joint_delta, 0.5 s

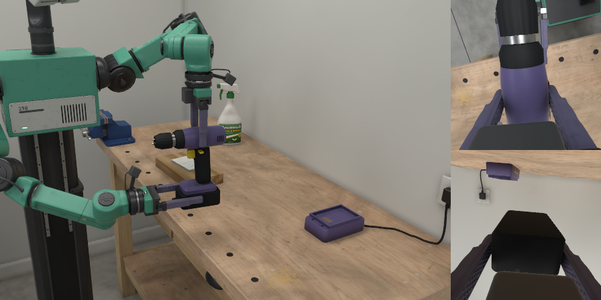R joints 27 -4 -65 57 -37 30 -123, 419 286 140, 14 99 0, -99 14 0, 80. L joints -19 121 30 115 120 -85 -61, 420 303 293, 0 0 -100, -99 13 0, 54. Torso joints 867. Camera 1410 -193 683, -81 47 -36, 50 87 2

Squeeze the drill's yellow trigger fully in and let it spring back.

R558677463764444416699500 L508506495497508499556490
